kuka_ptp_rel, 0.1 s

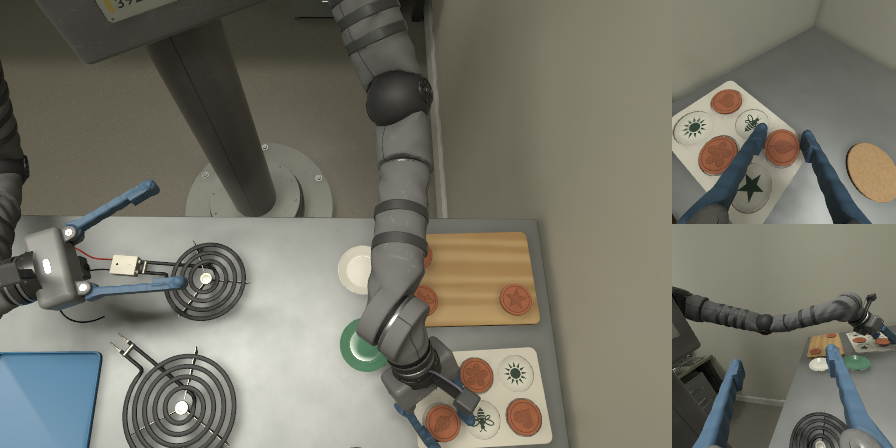R joints 4 24 8 118 -102 102 -80, 406 -135 228, 7 100 -7, 99 -8 -13, 124. L joints 54 6 -46 56 29 -76 -110, 809 125 42, 68 12 -73, 17 -98 0, 52. Camera 683 -4 826, -30 14 -94, 43 90 0

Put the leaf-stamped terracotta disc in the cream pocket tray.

L: PTP_REL {A1 -0.12, A2 0.04, A3 -0.13, A4 -0.20, A5 -0.16, A6 0.41, A7 -0.02}
L: GRIP(48.6)
